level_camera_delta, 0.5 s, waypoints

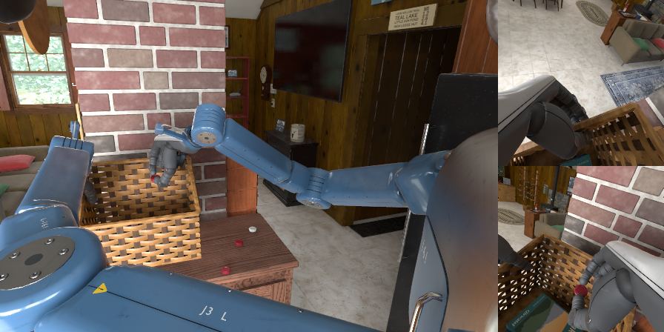R -273 336 852, -41 91 2, -49 -24 84, 11, tips 25 42 154, 25 87 157, 9 63 92, -14 60 82, -31 58 75. L -469 393 812, 14 66 74, 92 -36 15, 11, tips 21 -47 175, 30 -77 177, 6 -82 178, -18 -83 173, -39 -79 155. Camera 617, 1 32 95, 100 -2 0

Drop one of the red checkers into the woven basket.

R501501500500500501489t500504499i500496499m500499503r500499503l501499503 L501498498500500496489t506473491i499515493m500512494r501509497l501503500
